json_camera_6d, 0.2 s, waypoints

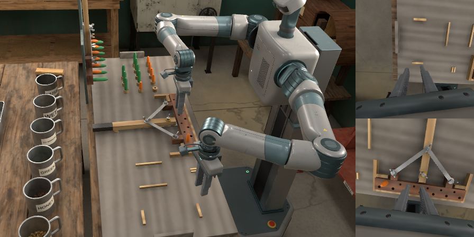R 6 -44 1719, -8 77 64, -20 -64 74, 30. L 82 237 1325, -8 76 65, -39 -62 68, 34. Base. Camera 1204, 8 -76 -64
{"right": {"position": [0.006, -0.044, 1.719], "rotation": [-0.975, 0.067, -0.210, -0.204, -0.637, 0.743], "gripper": 0.030}, "left": {"position": [0.082, 0.237, 1.325], "rotation": [-0.918, 0.193, -0.346, -0.387, -0.623, 0.680], "gripper": 0.034}, "base": [0.000, 0.000, 0.000]}

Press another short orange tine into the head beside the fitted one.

{"right": {"position": [-0.018, -0.081, 1.771], "rotation": [-0.976, 0.070, -0.208, -0.203, -0.643, 0.739], "gripper": 0.030}, "left": {"position": [0.082, 0.237, 1.325], "rotation": [-0.918, 0.193, -0.347, -0.388, -0.621, 0.681], "gripper": 0.034}, "base": [0.000, 0.000, 0.000]}
